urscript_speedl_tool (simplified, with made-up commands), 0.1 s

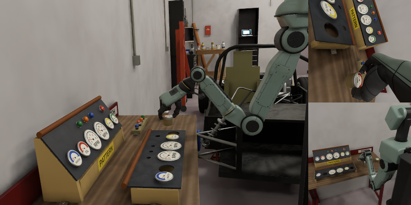R 50 371 1285, -16 88 45, -94 0 -33, 30, tips 20 22 148, 20 90 150, 8 52 78, -13 50 70. Base. Camera 450, -1 23 97, 100 5 0

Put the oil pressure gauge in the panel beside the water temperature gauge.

speedl(in_tool([-0.009, -0.001, -0.018, 0.00, 0.00, 0.00]), a=5)
rq_move(222)
set_thumb([0.000, 0.000, 0.000])
set_index([0.000, 0.000, 0.000])
set_middle([0.000, 0.000, 0.000])
set_ring([0.000, 0.000, 0.000])
set_base([0.000, 0.000, 0.00])
